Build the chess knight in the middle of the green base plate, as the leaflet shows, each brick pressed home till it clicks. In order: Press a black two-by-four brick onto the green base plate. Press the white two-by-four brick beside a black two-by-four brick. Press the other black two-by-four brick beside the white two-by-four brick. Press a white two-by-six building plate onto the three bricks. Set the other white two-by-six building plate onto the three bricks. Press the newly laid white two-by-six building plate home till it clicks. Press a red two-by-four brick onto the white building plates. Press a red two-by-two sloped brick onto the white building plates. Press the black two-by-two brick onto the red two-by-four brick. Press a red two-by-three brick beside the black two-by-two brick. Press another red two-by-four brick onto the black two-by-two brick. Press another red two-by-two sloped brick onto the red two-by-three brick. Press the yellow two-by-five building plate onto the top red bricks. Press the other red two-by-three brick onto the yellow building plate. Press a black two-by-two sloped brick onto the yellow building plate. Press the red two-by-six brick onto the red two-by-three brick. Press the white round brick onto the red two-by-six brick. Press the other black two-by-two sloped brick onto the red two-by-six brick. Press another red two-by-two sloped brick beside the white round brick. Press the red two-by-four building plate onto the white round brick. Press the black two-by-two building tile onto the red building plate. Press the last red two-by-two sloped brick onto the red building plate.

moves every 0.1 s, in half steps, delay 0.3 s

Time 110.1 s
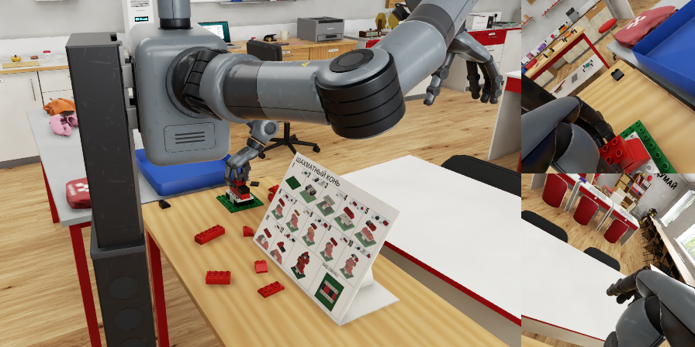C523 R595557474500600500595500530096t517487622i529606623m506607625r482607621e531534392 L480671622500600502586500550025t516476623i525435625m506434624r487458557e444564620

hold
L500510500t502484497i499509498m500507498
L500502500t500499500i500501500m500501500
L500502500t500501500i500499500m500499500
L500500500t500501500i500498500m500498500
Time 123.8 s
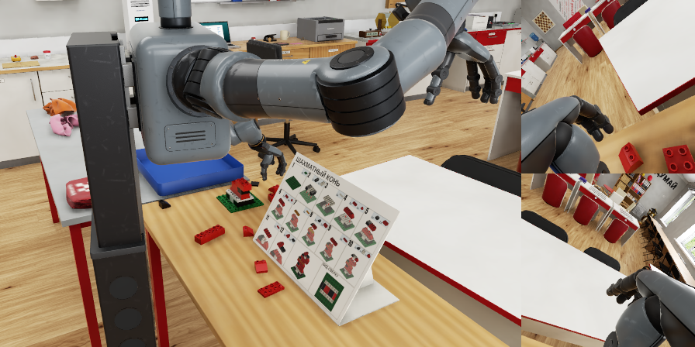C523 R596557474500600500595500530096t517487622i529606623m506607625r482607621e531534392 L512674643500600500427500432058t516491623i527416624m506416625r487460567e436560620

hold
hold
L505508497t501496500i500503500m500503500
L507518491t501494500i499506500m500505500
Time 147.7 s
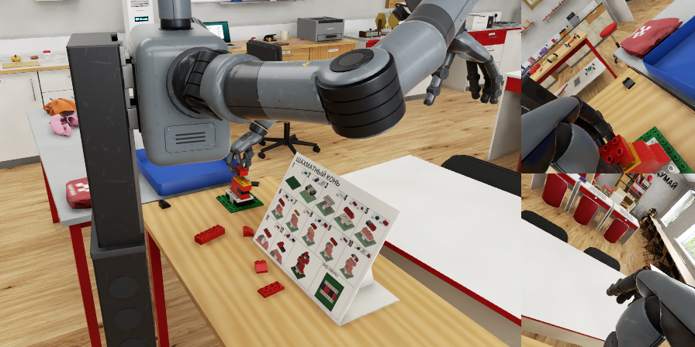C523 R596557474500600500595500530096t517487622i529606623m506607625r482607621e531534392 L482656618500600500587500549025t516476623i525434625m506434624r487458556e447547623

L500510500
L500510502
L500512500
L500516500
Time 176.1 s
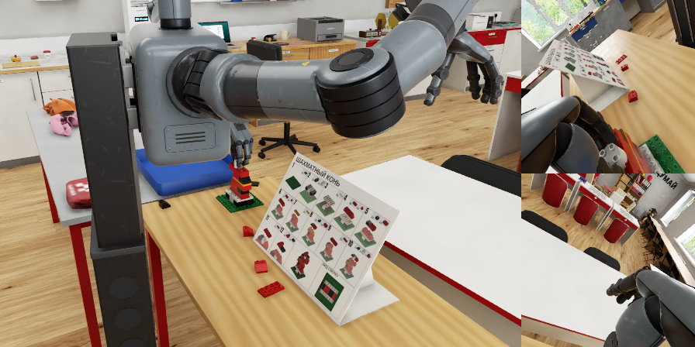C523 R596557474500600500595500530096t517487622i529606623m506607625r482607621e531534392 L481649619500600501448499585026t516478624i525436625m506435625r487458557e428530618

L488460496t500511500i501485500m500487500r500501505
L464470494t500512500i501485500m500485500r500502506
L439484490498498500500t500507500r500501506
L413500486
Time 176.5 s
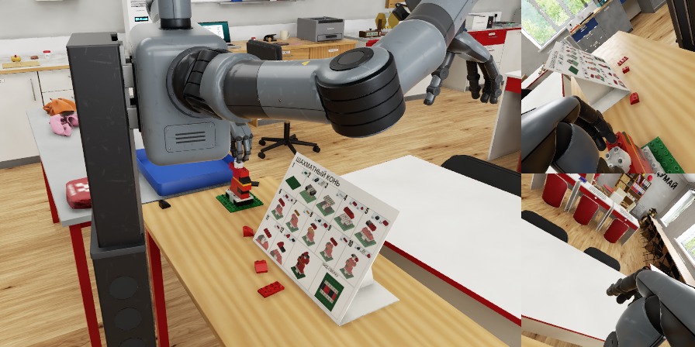C523 R596557474500600500595500530096t517487622i529606623m506607625r482607621e531534392 L480643619500600501448499585037t516482624i526428625m506428625r487459559e427524616

L395516485500498500500e484478483
L386538488500496500500t501500500r500500501
L386556490
L388572490500498502500
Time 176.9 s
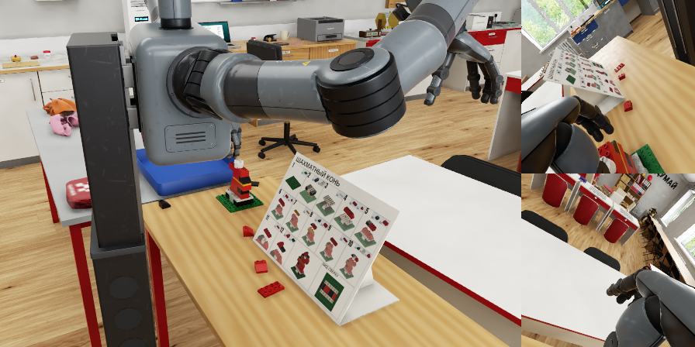C523 R596557474500600500595500530096t517487622i529606623m506607625r482607621e531534392 L468640617500600500447500585058t516491624i527417625m506416625r487460565e426517613

L396580492500498502500t500499500
L403584489500498500500
L409582486500498500500
L421570486502498500500
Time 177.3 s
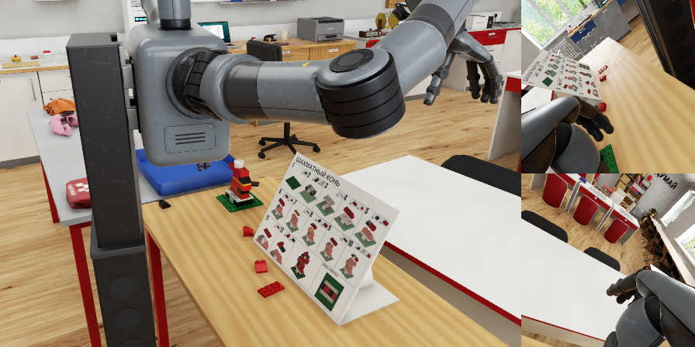C523 R596557474500600500595500530096t517487622i529606623m506607625r482607621e531534392 L441654614500600500445500584059t517491624i527417625m506416625r487460566e423524615

L437556488502498500500
L457544491
L477532494
L490516496
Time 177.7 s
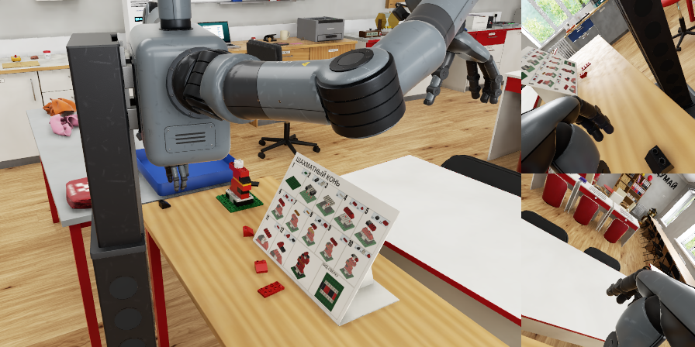C523 R596557474500600500595500530096t517487622i529606623m506607625r482607621e531534392 L423670612501600500444501583058t517491624i527417625m506416625r487460566e422539618

hold
L500500500
hold
L500502500t500497500i500502500m500503500
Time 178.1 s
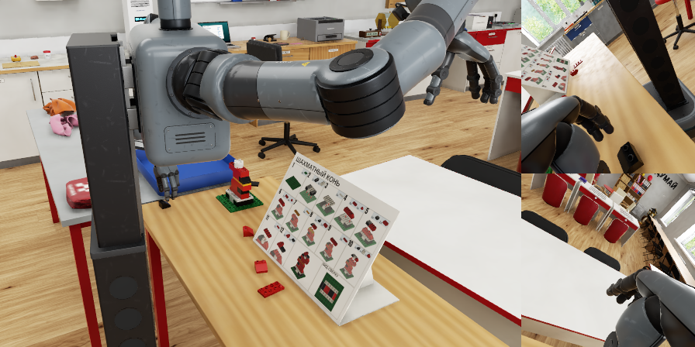C523 R596557474500600500595500530096t517487622i529606623m506607625r482607621e531534392 L418676611500600500443500582058t517491624i527417625m506416625r487460566e422544618

L494508497500498500500t500495500i500504500m500505500
L491518494t500495500m500505500
L489528492500496500500t500496500i500505500m500505500
L491534493t500496500i500505500m500505500
L495528495t500496500i499506500m500505500
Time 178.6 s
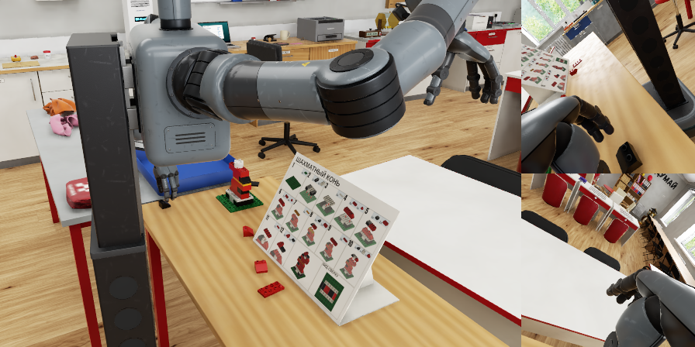C523 R596557474500600500595500530096t517487622i529606623m506607625r482607621e531534392 L417677611500600500443500582052t517487624i527419625m506419625r487460566e422546618

L498518498t500496500i499506500m500505500
L500510500t500496500i499507500m500506500
Lt500496500i499507500m500506500
Lt500496500i499507500m500506500
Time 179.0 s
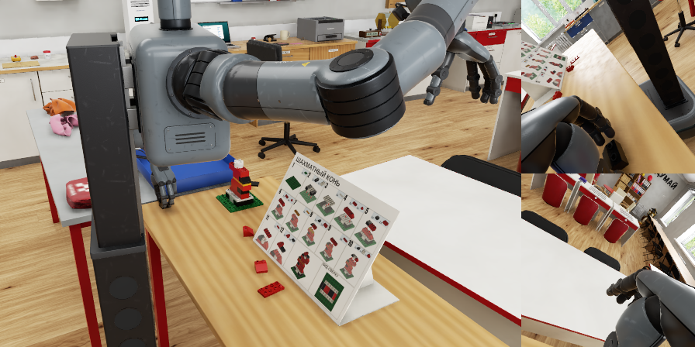C523 R596557474500600500595500530096t517487622i529606623m506607625r482607621e531534392 L416684609500600500441500581041t517483624i526425625m506425625r487460566e421552618

Lt500496500i499507500m500506500
Lt499500500i500503500m500506500
Lt500493499i500505499m500503499
Lt501480495i499510496m500507496r500499498
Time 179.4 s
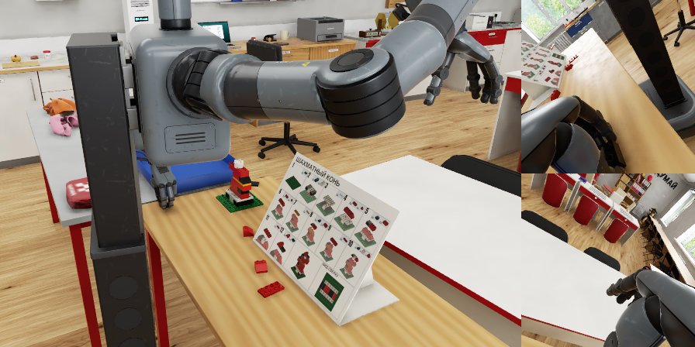C523 R596557474500600500595500530096t517487622i529606623m506607625r482607621e531534392 L416684609500600500441500581030t517479624i525433625m506432625r487460566e421552618

L500498500t503469490i499514494m500511494r500500497
L500488500t504467489i499516494m500513494r500500497
L502474500i499517494m500515494r500500497
L510464504500508500500r500500497
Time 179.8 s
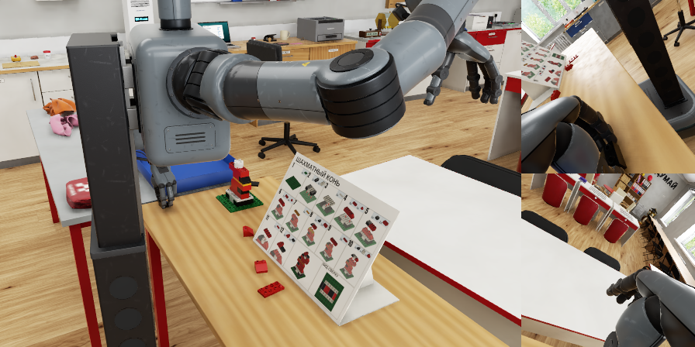C523 R596557474500600500595500530096t517487622i529606623m506607625r482607621e531534392 L416684610500600500441500581027t516478624i525436625m506434624r487459565e421552618

L521456509500518500500r500500497
L534450514500530500500r500500497
L546446517498538500500
L553442521498546500500r500499498
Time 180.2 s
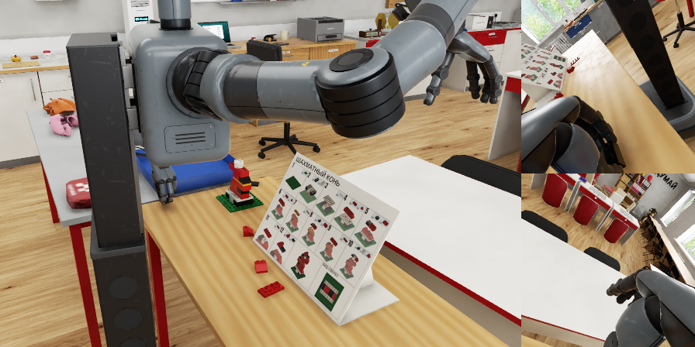C523 R596557474500600500595500530096t517487622i529606623m506607625r482607621e531534392 L417678610500600500445500583026t516477623i525435625m506434624r487460561e422544618

L557438521498550500500
L562432520498554500500
L568430521498556500500r500499499
L576426518498560500500
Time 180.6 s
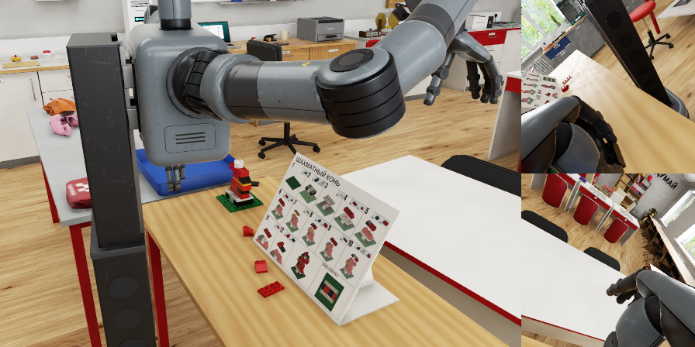C523 R596557474500600500595500530096t517487622i529606623m506607625r482607621e531534392 L426668613500600501468500595026t516477623i525435625m506434624r487459559e424535618

L587422516500566500500
L595422511500568502500
L605428504498570502500
L614446494498570502500
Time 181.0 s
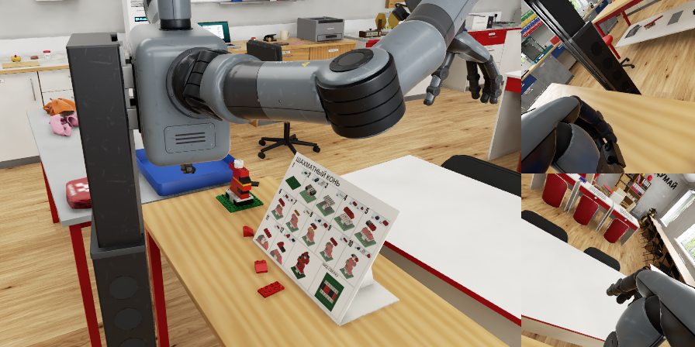C523 R596557474500600500595500530096t517487622i529606623m506607625r482607621e531534392 L443650618501600500516500599026t516477623i525435625m506434624r487458557e425524615

L618466486500568502500
L610490483500560500500
L594510482500550500500e559564525
L567524484500538502500
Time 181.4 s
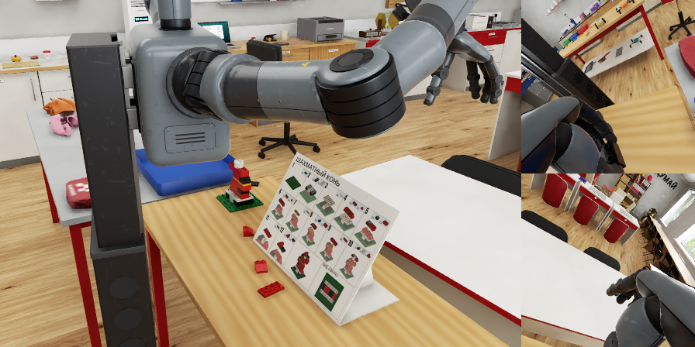C523 R596557474500600500595500530096t517487622i529606623m506607625r482607621e531534392 L465637618500600500563500578026t516477623i525435625m506434624r487458557e430528618

L544528491500526500500
L519526495500512500500
L505520497500504500500
L498512500
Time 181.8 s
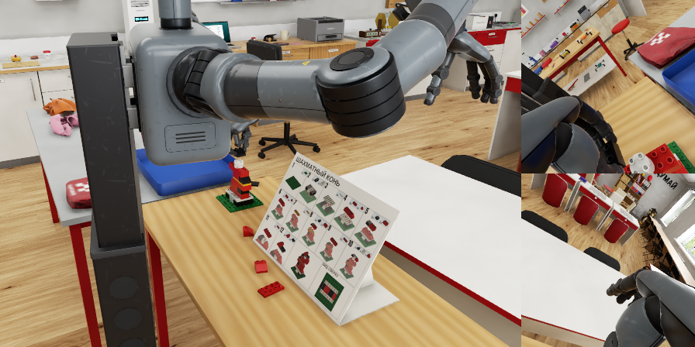C523 R596557474500600500595500530096t517487622i529606623m506607625r482607621e531534392 L483639615499600500585500552026t516477623i525435625m506434624r487458557e441540622

hold
hold
hold
L496508497502496498500
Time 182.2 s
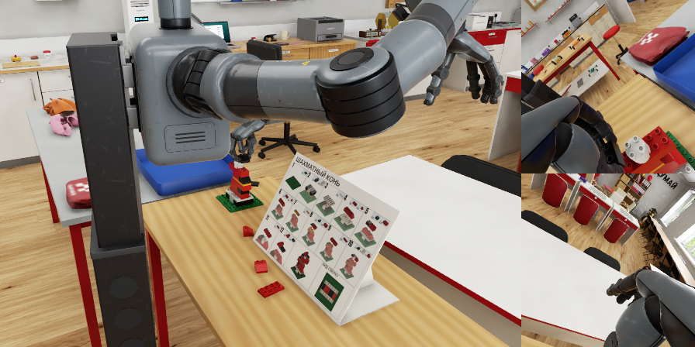C523 R596557474500600500595500530096t517487622i529606623m506607625r482607621e531534392 L484643614499600500587500549026t516477623i525435625m506434624r487458557e442542622

L492518497503494496500
L494522499
L496520501
L498516502
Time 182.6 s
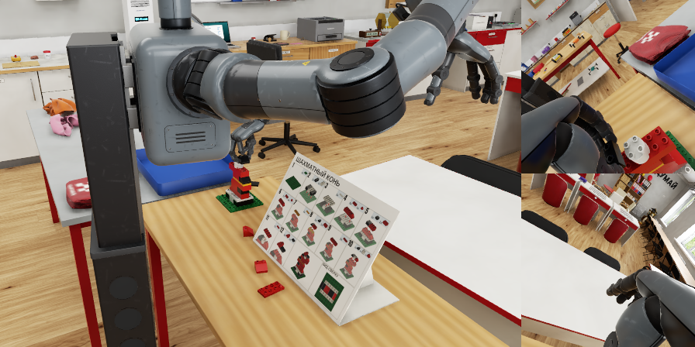C523 R596557474500600500595500530096t517487622i529606623m506607625r482607621e531534392 L484645614501600501586499551026t516477623i525435625m506434624r487458557e442543622

L500514502t505469489r500499499
L500512500
L500510500
L500512500
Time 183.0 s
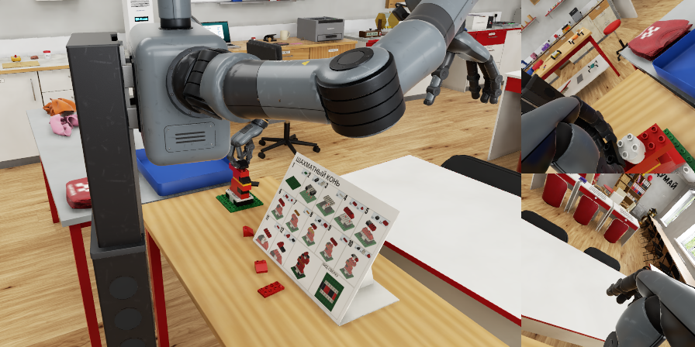C523 R596557474500600500595500530096t517487622i529606623m506607625r482607621e531534392 L483649614501600501586498551026t517477623i525435625m506434624r486458557e442545622

L500514502
L502514502
L502514502
hold
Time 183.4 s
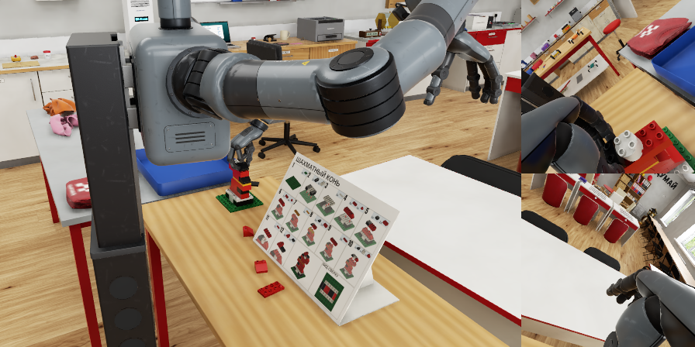C523 R595557474500600500595500530096t517487622i529606623m506607625r482607621e531534392 L483650614501600501586498551025t517477623i525435625m506435624r486457556e443546622

hold
L500506502t502484497i499509498m500507498
L500500500t500499500i500501500m500501500
L500498500t500501500i500499500m500499500
L500498502t500501500i500498500m500498500
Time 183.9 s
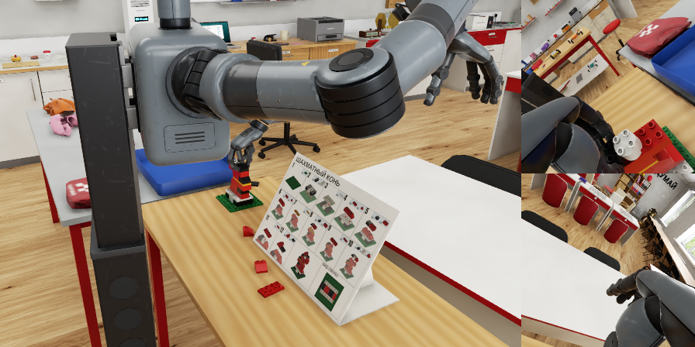C523 R595557474500600500595500530096t517487622i529606623m506607625r482607621e531534392 L483651614501600501586498551026t517477623i525435625m506435624r486457556e443546622

L500486500t500501500i500498500m500498500
L500472500t500502500i500497500m500498500
L501460494t500506500i501491500m500492500r500502504
L502456486500504500500t500510500i501486500m500487500r500503506
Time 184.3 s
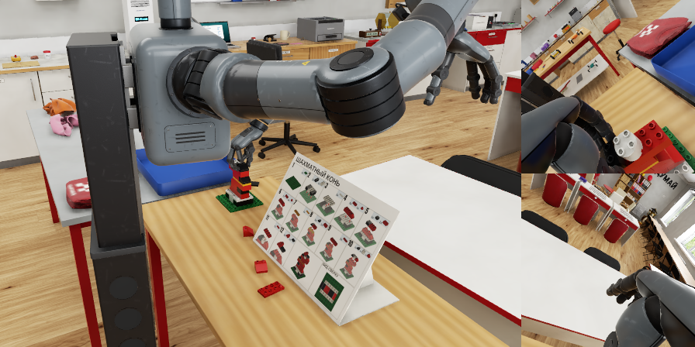C523 R596557474500600500595500530096t517487622i529606623m506607625r482607621e531534392 L483650614501600501586498551031t517480624i525433625m506432625r486457556e443545622

L506458464500520500500t500509500i501487500m500486500r500502507
L509464443500536502500r500500506
L507476418500552502500m500496500r500500504
L501488403500562502500
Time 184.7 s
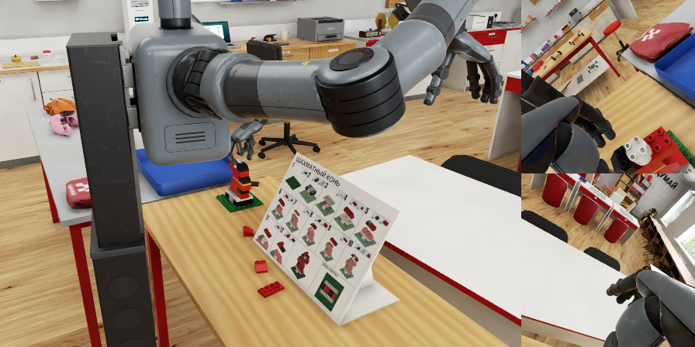C523 R596557474500600500595500530096t517487622i529606623m506607625r482607621e531534392 L484642612502600502587498549049t517487624i526422625m506422625r487460561e441540622

L498504398500566502500r500500501
L495522402500570502500r500500501
L496538412500572500500e570564495
L500548423500570500500e577570486
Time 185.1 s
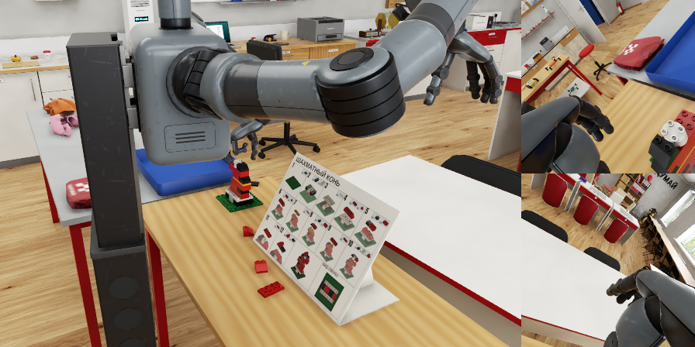C523 R596557474500600500595500530096t517487622i529606623m506607625r482607621e531534392 L485638594501600501600499510058t517491624i527417625m506416625r487460566e447545623

L507556432500570502500
L511560445500570502500
L511566455500572500500
L510570465500572500500
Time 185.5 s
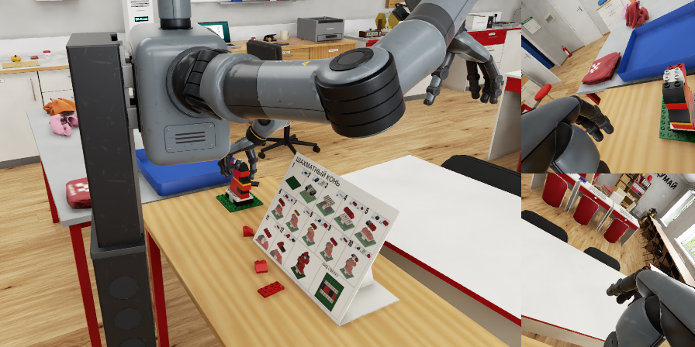C523 R596557474500600500595500530096t517487622i529606623m506607625r482607621e531534392 L484645578501600501593499463058t517491624i527417625m506416625r487460567e459556621

L508568475498568500500
L505564483498564500500
L504556490500556500500
L501546496500544498500
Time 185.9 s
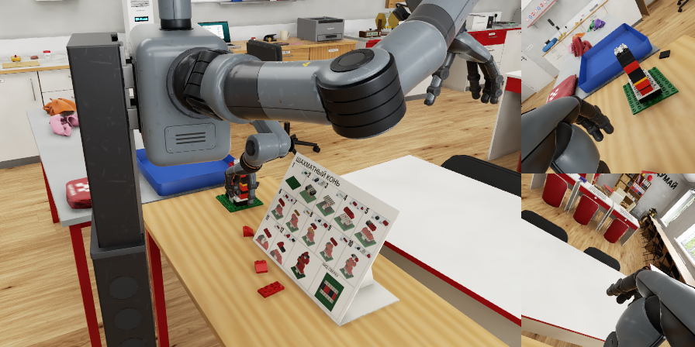C523 R596557474500600500595500530096t517487622i529606623m506607625r482607621e531534392 L487659568500600501561501421058t517491624i527417625m506416625r487460567e473570614

L501536496498534498500
L500528498500524500500
L500516500500512500500
L500504500500504500500
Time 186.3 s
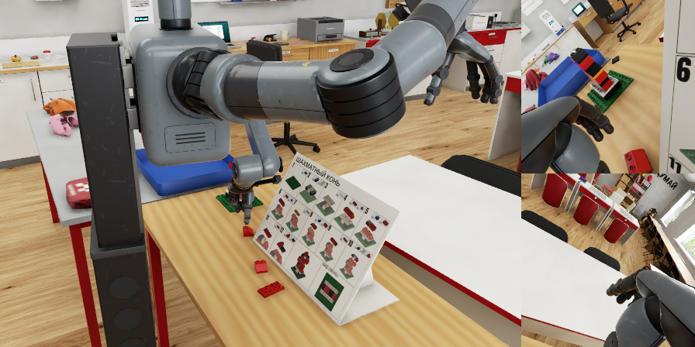C523 R596557474500600500595500530096t517487622i529606623m506607625r482607621e531534392 L488673565500600500520500402058t517491624i527417625m506416625r487460567e479577608

hold
hold
L504508501500498500500t500497500i500502500m500503500
L510518502500496500500t500495500i500504500m500505500
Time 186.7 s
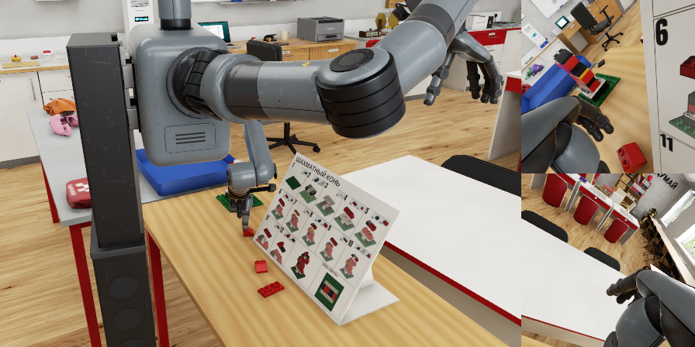C523 R596557474500600500595500530096t517487622i529606623m506607625r482607621e531534392 L488676565500600500512500401058t517491624i527417625m506416625r487460567e480578607

L512530502t500495500i500504500m500505500
L510534500500498500500t500495500i500505500m500505500
L506528499t500496500i500505500m500505500
L502518500t500496500i499506500m500505500
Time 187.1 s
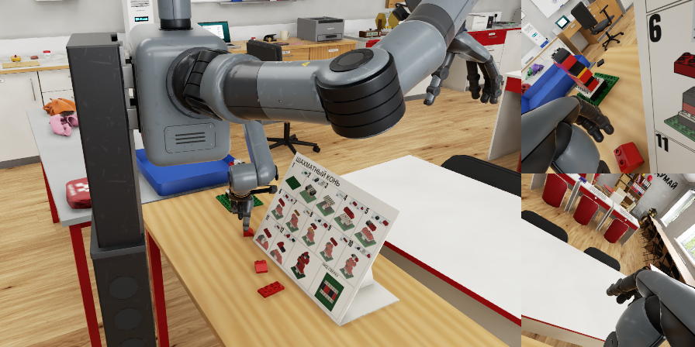C523 R596557474500600500595500530096t517487622i529606623m506607625r482607621e531534392 L489678565500600500513500401052t517488624i527419625m506419625r487460567e480579606

L500510500t500496500i499506500m500505500
Lt500496500i499506500m500505500
Lt500496500i499506500m500505500
Lt500496500i499506500m500505500
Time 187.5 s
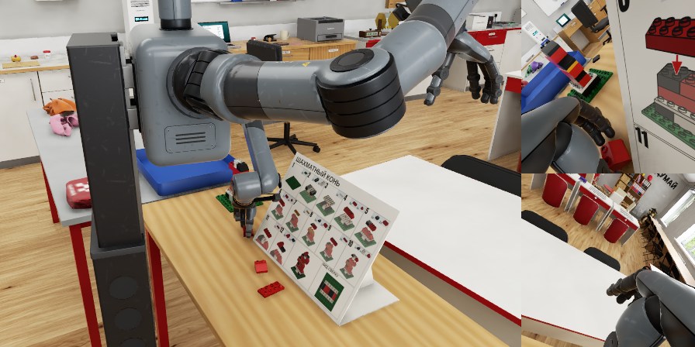C523 R596557474500600500595500530096t517487622i529606623m506607625r482607621e531534392 L490684565500600500514501401041t517483624i526426625m506426625r487460567e481582604

Lt500496500i499507500m500505500
Lt500499500i499507500m500505500
Lt500495499i500504499m500502499
L500498500t501482496i499508497m500507497r500500498
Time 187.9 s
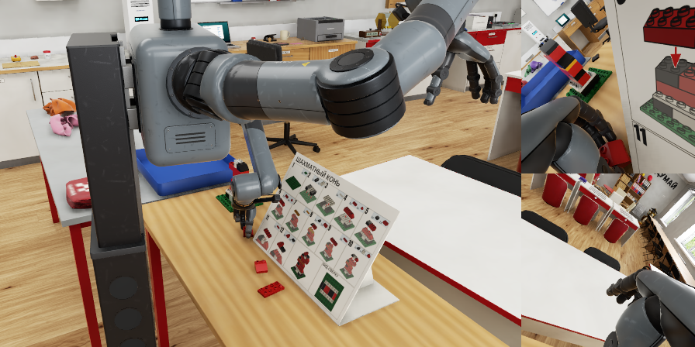C523 R596557474500600500595500530096t517487622i529606623m506607625r482607621e531534392 L491684565500600500514500401030t517479624i525433625m506432625r487460567e481582604

L500488500t503470491i499513495m500511495r500500497
L500472502500496500500t504468489i499515494m500513494
L500452502500484500500t504468489i499517494m500515494r500500497
L499434504500470500500r500500497
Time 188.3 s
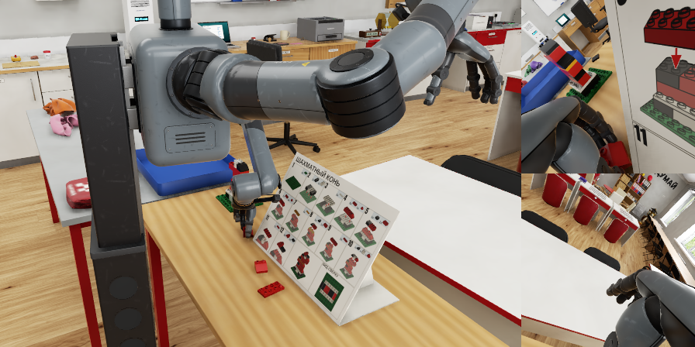C523 R596557474500600500595500530096t517487622i529606623m506607625r482607621e531534392 L490684565500600500514500401028t516478624i525435625m506434624r487460566e481582604

L495418505500456500500r500500497
L492406511500444500500r500500497
L486398522500434502500
L481398533500430502500r500499497
